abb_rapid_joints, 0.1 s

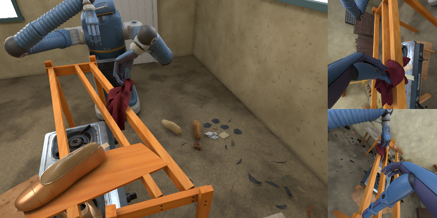R joints 130 29 -59 120 77 -116 82, 632 -30 910, 0 0 -100, 100 0 0, 116, tips 15 -27 139, 23 111 142, 6 111 142, -11 111 137. L joints 112 16 -39 61 89 -97 -85, 1016 70 820, 41 -20 -89, 47 88 2, 2, tips 17 -30 145, 25 -49 143, 6 -46 142, -11 -42 137. Torso joints 13. Camera 1880 34 1290, -78 20 -60, 26 97 -2
T_ROB_R: MoveAbsJ [130.2,28.7,-58.8,120.1,76.6,-116.1,81.8], vmax, fine, tool0;
T_ROB_R: g_MoveTo 116.2;
T_ROB_R: Set_thumb [15.0,-27.0,138.7];
T_ROB_R: Set_index [23.0,110.7,142.2];
T_ROB_R: Set_middle [6.1,111.0,142.1];
T_ROB_R: Set_ring [-10.6,111.5,137.5];
T_ROB_L: MoveAbsJ [111.8,15.5,-38.8,61.0,88.8,-96.7,-84.7], vmax, fine, tool0;
T_ROB_L: g_MoveTo 2.1;
T_ROB_L: Set_thumb [17.2,-30.3,144.6];
T_ROB_L: Set_index [24.7,-48.7,143.4];
T_ROB_L: Set_middle [5.8,-46.1,142.3];
T_ROB_L: Set_ring [-10.8,-42.4,137.5];
Set_torso [12.5];

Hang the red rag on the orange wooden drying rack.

T_ROB_L: MoveAbsJ [109.5,17.9,-38.5,63.8,89.4,-96.7,-85.0], vmax, fine, tool0;
T_ROB_L: g_MoveTo 0.0;
T_ROB_L: Set_thumb [18.0,-70.6,136.3];
T_ROB_L: Set_index [17.3,-25.5,130.4];
T_ROB_L: Set_middle [5.2,-34.0,135.2];
T_ROB_L: Set_ring [-10.3,-37.7,134.7];
